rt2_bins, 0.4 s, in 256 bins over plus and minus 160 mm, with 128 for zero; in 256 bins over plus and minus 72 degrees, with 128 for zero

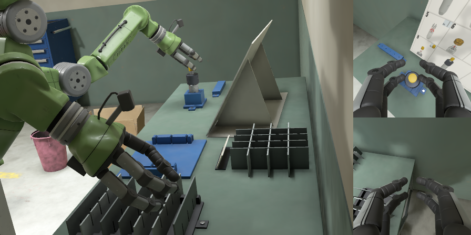R 599 -303 167, 69 16 -71, 23 -97 0, 17, tips 18 -16 146, 18 17 146, -18 17 146, -18 -17 146. L 441 622 155, 58 39 -71, 56 -83 0, 29, tips 18 23 147, 18 -22 146, -18 -22 147, -18 22 147. Base. Camera 798 -843 469, -27 91 -32, 96 25 -12

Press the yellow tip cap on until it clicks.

0 128 128 128 128 128 128 220 128 128 128 128 128 128 128 128 128 128 128 128 128 126 137 128 128 128 197 128 128 128 128 128 128 128 128 128 128 128 128 128 128 128
